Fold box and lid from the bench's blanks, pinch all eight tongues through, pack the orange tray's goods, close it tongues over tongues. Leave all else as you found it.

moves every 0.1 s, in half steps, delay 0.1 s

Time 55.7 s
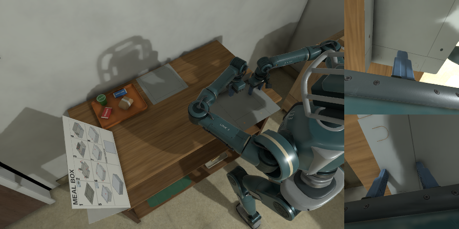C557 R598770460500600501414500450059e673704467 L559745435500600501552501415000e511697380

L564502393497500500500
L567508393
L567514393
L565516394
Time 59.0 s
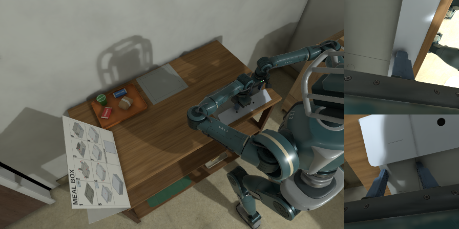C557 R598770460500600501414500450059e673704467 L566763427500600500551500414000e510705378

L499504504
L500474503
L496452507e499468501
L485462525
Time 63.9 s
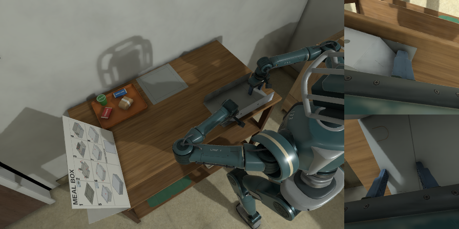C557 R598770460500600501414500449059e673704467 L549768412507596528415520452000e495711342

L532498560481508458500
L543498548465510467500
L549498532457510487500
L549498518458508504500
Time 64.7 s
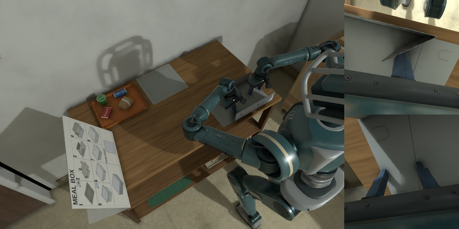C557 R598770460500600501414500449059e673704467 L565768426527596491416518448000e506711371

L534490507507500525500
L534476528513500521500
L533472538516500518500
L531468534513500515500
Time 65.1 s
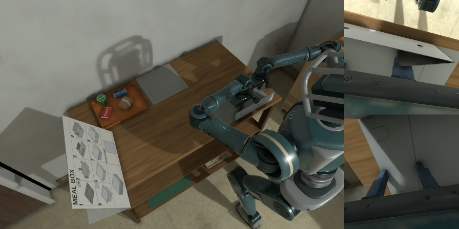C557 R598770460500600501414500449059e673704467 L572766428507600493414503449000e513705382

L527460500507500510500
L519454468
L499468469
L480490492
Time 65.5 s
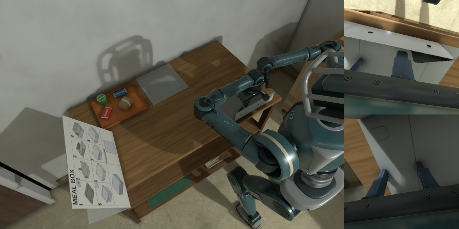C557 R598770460500600501414500449059e673704467 L578757428500600500414500449000e517700386

L462500514
L448500523
L436502519500500500500
L435502508
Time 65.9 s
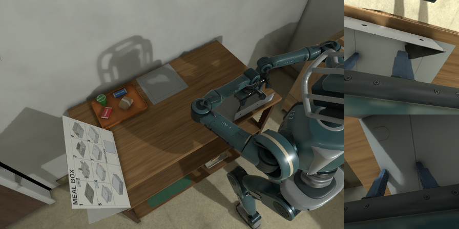C557 R598770460500600501414500449059e673704467 L571755429500600500414500449000e513699383

L440502497
L452500490
L477496495
L502488504
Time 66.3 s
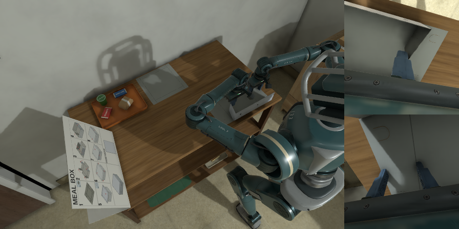C557 R598770460500600501414500449059e673704467 L559756429500600500414500449000e507699375

L507466507
L496448507
L454454529499500499500
L411474551497500497500
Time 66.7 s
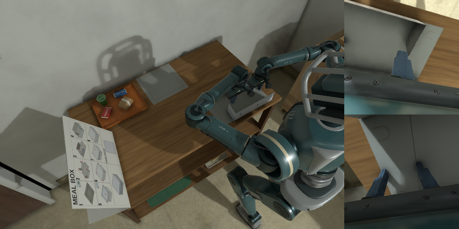C557 R598770460500600501414500449059e673704467 L558749430500600500414500449000e508696376

L386492564496500496500
L383502564494500497500
L385510565496500499500
L393516562497500500500
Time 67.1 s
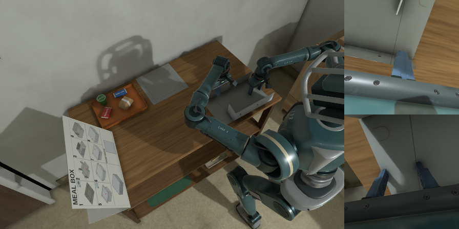C557 R598770460500600501414500449059e673704467 L537746442502600497414500449000e507696375

L432514538
L475506515500500500500
hold
hold
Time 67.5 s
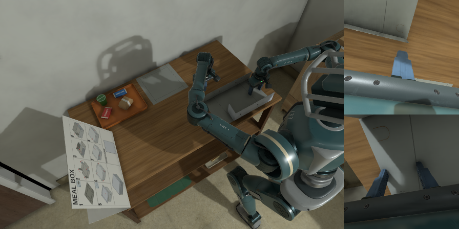C557 R598770460500600501414500449059e673704467 L522748449503600495414500449000e510697379

L497542503501502501500
L494580503
L494600503500502500500
L499590499499502499500
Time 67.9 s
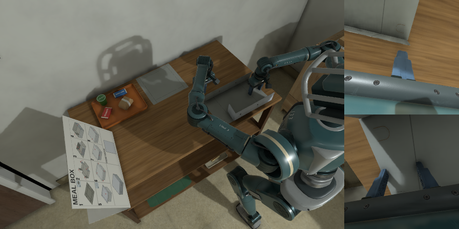C557 R598770460500600501414500449059e673704467 L522756450502600496414500450000e510701379

L513556480491502486500
L531518461486500471500
L544498459494498459500e478516468
L552498464508498456500e467520450
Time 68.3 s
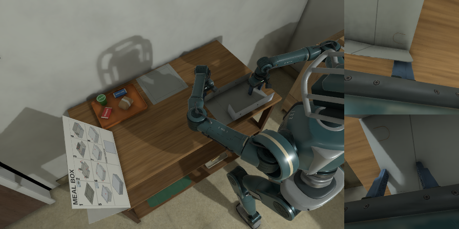C557 R598770460500600501414500449059e673704467 L524768446513599490414506450000e509708377

L559500475526496464500
L564502483539494476500
L566502499545492496500
L561502513544490514500
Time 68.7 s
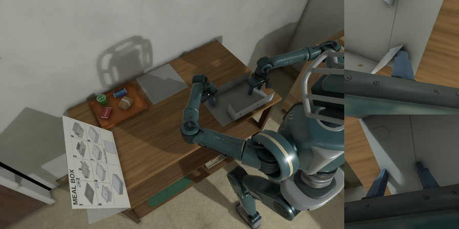C557 R598770460500600501414500449059e673704467 L536768440537593507420535452000e502713364

L552500526532492530500
L541500532518492539500
L530500539501494540500
L518502539489496536500
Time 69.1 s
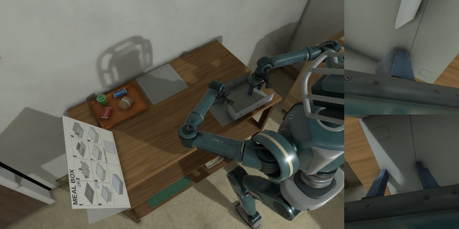C557 R598770460500600501414500449059e673704467 L548768445518593531416531456000e501712363

L507502542478496529500
L507500539474498519500
L524488527475500507500
L543476515477500498500
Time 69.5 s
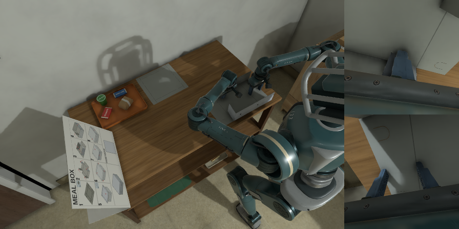C557 R598770460500600501414500449059e673704467 L551768453497598518413507451000e512707381

L550468511479500497500
L544468511480500498500
L514460524487500496500
L483454533
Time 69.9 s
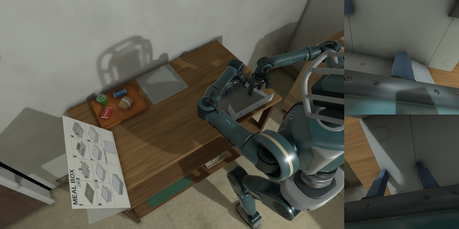C557 R598770460500600501414500449059e673704467 L560762456499600502413500450000e522704391

L474468517
L484490488
L490500461
L491502445
